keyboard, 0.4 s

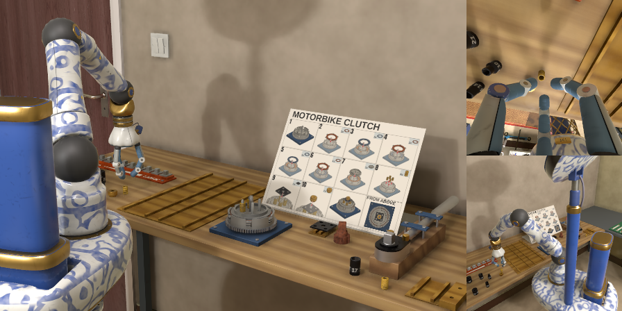R -330 627 1950, 1 100 -1, 62 -1 -79, 25, tips 0 -21 146, 17 10 146, -18 10 146. Base. Camera 693, 0 28 96, 100 0 0

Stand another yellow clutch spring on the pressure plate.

> a3 f3 w2
